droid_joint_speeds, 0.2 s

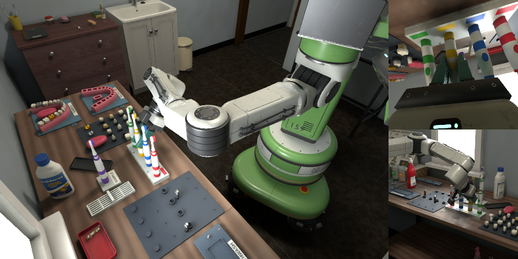R joints 19 91 98 107 -46 -98 -102, 628 -451 84, 68 -19 -70, 35 93 9, 24. Torso joints 210. Camera 1027 38 711, -61 -39 -68, -55 84 1

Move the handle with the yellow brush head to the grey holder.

[0.24, 0.02, 0.07, -0.29, -0.09, -0.17, 0.24, 1.00, 0.000]
